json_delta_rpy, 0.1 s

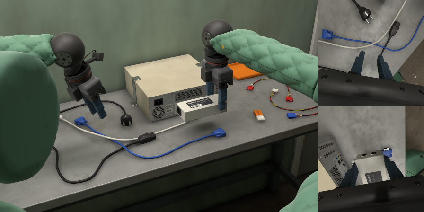R 861 -52 890, 0 -1 -100, -71 -70 0, 61. L 643 231 920, 24 -12 -96, -37 -93 3, 32. Camera -82 -306 1436, 78 37 -50, 40 -91 -5

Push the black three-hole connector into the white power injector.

{"right": {"position": {"x": 0.0, "y": 0.1, "z": 0.0}, "grip": 0.47}, "left": {"position": {"x": 3.1, "y": -16.2, "z": -13.1}, "rotation": {"roll": -0.7, "pitch": -2.0, "yaw": -2.9}}}
